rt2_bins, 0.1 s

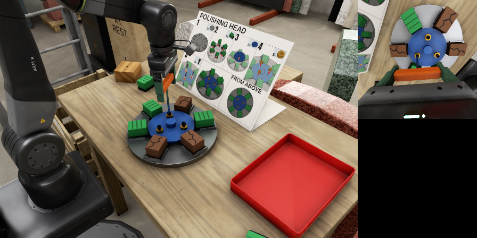R 462 -22 153, -1 0 -100, -83 -56 1, 95. Base. Camera 67 -642 631, 44 63 -64, 79 -61 -6

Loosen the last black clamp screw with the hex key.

0 128 128 128 129 128 172 57 128 128 128
